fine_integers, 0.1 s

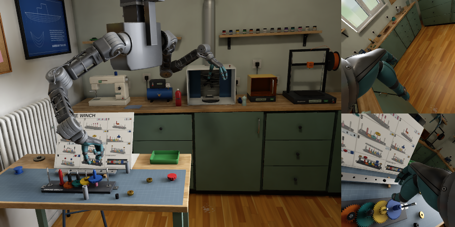R 176 -562 121, -2 3 -100, -1 100 3, 36, tips 15 21 124, 24 73 125, 6 73 125, -10 40 65. L 303 439 354, 0 0 -100, -100 0 0, 96, tips 15 12 123, 21 -106 124, 4 -106 125, -13 -107 122. Base. Camera 1159 -1285 660, -57 77 -28, 81 58 -5
17612,-56238,12116,112,-31224,-426,3616,1473,2139,12423,2402,7250,12491,618,7260,12487,-999,4038,6509,30294,43904,35373,22208,-22214,6,9600,1504,1199,12309,2111,-10566,12424,399,-10620,12530,-1256,-10690,12154,0,0,0

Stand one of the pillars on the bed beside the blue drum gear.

19548,-51425,11216,83,-31273,-357,3625,1487,2168,12447,2399,7258,12489,616,7267,12490,-998,4039,6545,30293,43879,35376,22204,-22214,9,9600,1504,1198,12309,2111,-10565,12424,399,-10619,12530,-1257,-10691,12154,-1,0,0
